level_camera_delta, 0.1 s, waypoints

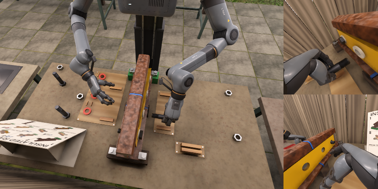R -163 663 405, 76 65 -2, 3 -6 -100, 96, tips 17 -10 123, 29 102 125, 6 104 125, -13 40 66. L 118 683 273, -13 99 1, 16 1 99, 17, tips 16 -30 123, 25 -63 125, 6 -63 124, -13 -42 57. Base. Camera 795, 0 86 51, 100 0 0

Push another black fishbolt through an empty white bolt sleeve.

R449491487488484518499t500500500i500501500m500500500r500500500 L482496500501500501485t504469487i499517494m500514494r500501500
